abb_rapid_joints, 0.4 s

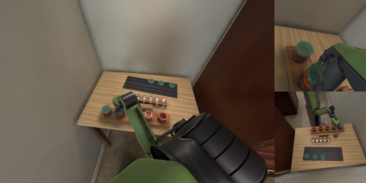R joints 3 -2 126 -93 -3, 458 -142 114, -1 0 -100, 100 5 -1, 52, tips 15 12 124, 24 79 125, 7 79 125, -10 43 55. Torso joints 808. Base. Camera 113 -44 698, 52 -36 -77, -57 -82 0
MoveAbsJ [3.0,-2.1,126.3,-92.8,-3.2], vmax, fine, tool0;
g_MoveTo 52.3;
Set_thumb [14.6,11.9,124.4];
Set_index [23.8,79.3,125.2];
Set_middle [6.5,79.3,125.3];
Set_ring [-10.0,42.7,55.3];
Set_torso [808.1];
Set_base [0.0,0.0,0.0];

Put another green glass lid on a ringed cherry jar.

MoveAbsJ [1.7,-2.0,125.0,-90.2,-3.2], vmax, fine, tool0;
g_MoveTo 37.4;
Set_thumb [16.2,27.1,122.6];
Set_index [22.9,71.2,124.4];
Set_middle [6.5,72.1,123.9];
Set_ring [-10.0,41.9,55.8];
Set_base [0.1,0.0,0.0];
